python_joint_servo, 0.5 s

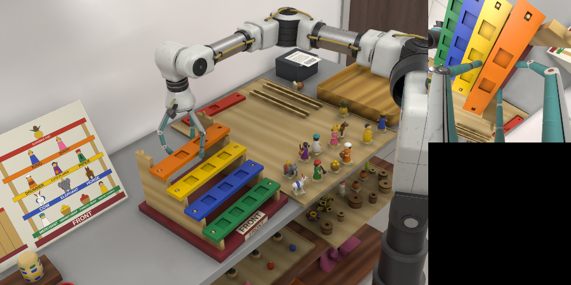R joints 95 22 -89 87 95 -93 89, 627 -38 190, -1 1 -100, 91 -41 -1, 87, tips 0 -53 199, 41 24 199, -42 24 199. Torso joints 456. Base. Camera 101 1021 1028, 31 -76 -57, -94 -32 -9
arm.servo_j([1.660, 0.388, -1.549, 1.524, 1.656, -1.628, 1.557])
arm.gripper.move(0.087)
arm.move_thumb(0.000, -0.053, 0.199)
arm.move_index(0.041, 0.024, 0.199)
arm.move_middle(-0.042, 0.024, 0.199)
torso.move(0.456)
base.move(0.000, 0.000, 0.000)

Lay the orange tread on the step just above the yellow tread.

arm.servo_j([1.676, 0.385, -1.537, 1.517, 1.669, -1.646, 1.556])
arm.gripper.move(0.088)
arm.move_thumb(0.000, -0.050, 0.199)
arm.move_index(0.044, 0.025, 0.200)
arm.move_middle(-0.044, 0.025, 0.199)
